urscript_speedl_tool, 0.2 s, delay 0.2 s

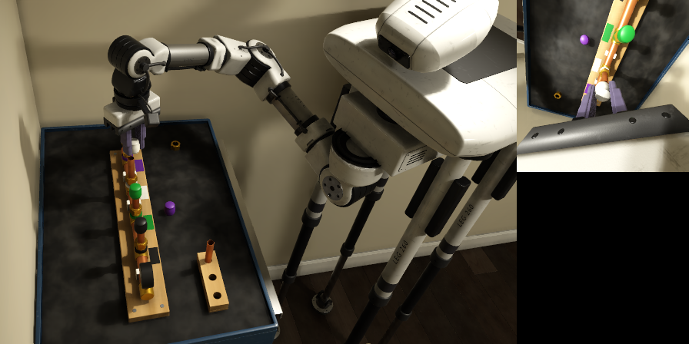R -160 748 824, 1 100 0, -64 0 -76, 23. Base. Camera 923, 11 69 72, 99 -15 0

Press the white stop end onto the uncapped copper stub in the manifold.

speedl(in_tool([0.000, 0.000, 0.000, 0.00, 0.00, 0.00]), a=5)
rq_move(253)
set_base([0.000, 0.000, 0.00])
